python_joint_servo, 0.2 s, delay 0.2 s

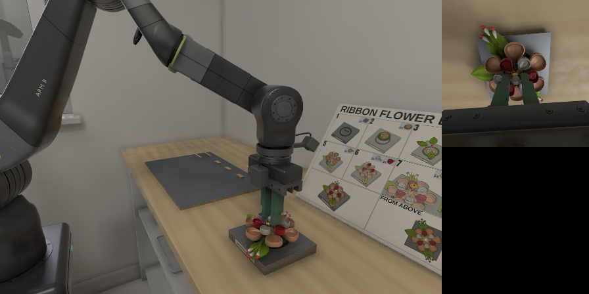R joints 19 43 77 0 60 -19, 556 -234 69, 0 0 -100, 0 -100 0, 18. Torso joints 384. Base. Camera 247 -601 346, 45 85 -27, 88 -47 -1
arm.servo_j([0.324, 0.745, 1.341, 0.005, 1.054, -0.325])
arm.gripper.move(0.018)
torso.move(0.384)
base.move(0.000, 0.000, 0.000)

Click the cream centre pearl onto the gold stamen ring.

arm.servo_j([0.325, 0.728, 1.338, 0.006, 1.073, -0.326])
